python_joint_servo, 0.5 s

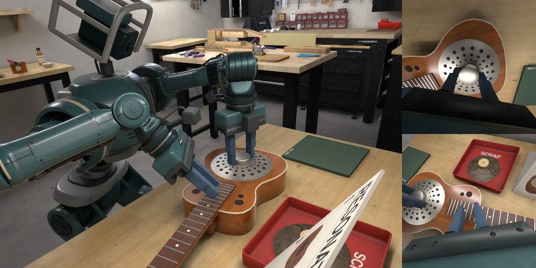R joints -24 98 45 134 -94 67 39, 418 -284 90, 63 16 -76, 25 -97 1, 22. L joints 104 -13 -80 57 -82 103 -149, 446 -132 79, 0 0 -100, 65 76 0, 45. Torso joints 247. Base. Camera 561 -737 410, -30 87 -40, 95 30 -7
right.servo_j([-0.412, 1.714, 0.793, 2.346, -1.648, 1.176, 0.684])
right.gripper.move(0.022)
left.servo_j([1.811, -0.227, -1.393, 0.995, -1.434, 1.797, -2.592])
left.gripper.move(0.045)
torso.move(0.247)
base.move(0.000, 0.000, 0.000)

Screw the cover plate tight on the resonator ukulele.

right.servo_j([-0.242, 1.682, 0.896, 2.341, -1.451, 1.338, 0.651])
right.gripper.move(0.085)
left.servo_j([1.806, -0.221, -1.390, 1.010, -1.439, 1.795, -2.708])
left.gripper.move(0.034)
